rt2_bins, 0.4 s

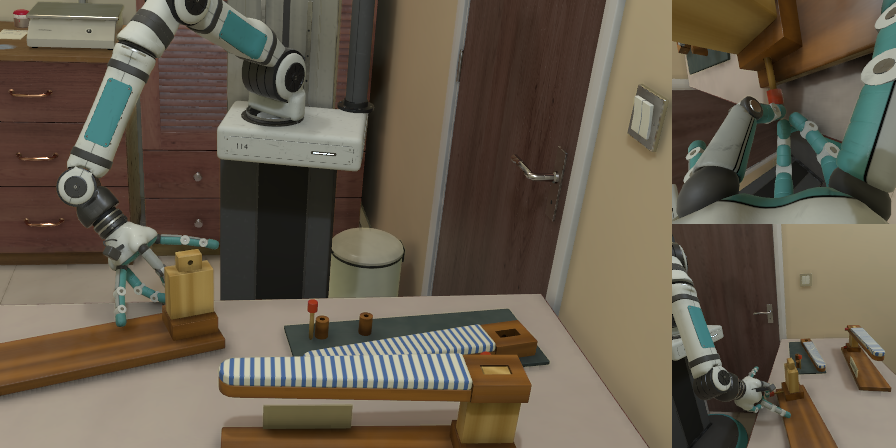R 574 -107 832, 19 70 -69, -64 -44 -63, 10, tips 0 -10 144, 114 -42 126, 9 12 147, -9 12 147, -112 -37 129. Base. Camera 1856 263 1629, -90 -5 -44, -9 99 6

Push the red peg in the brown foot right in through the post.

0 135 139 128 128 129 99 227 128 125 129 128 132 128 128 128 128 128 128 128 128 128 128 128 128 128
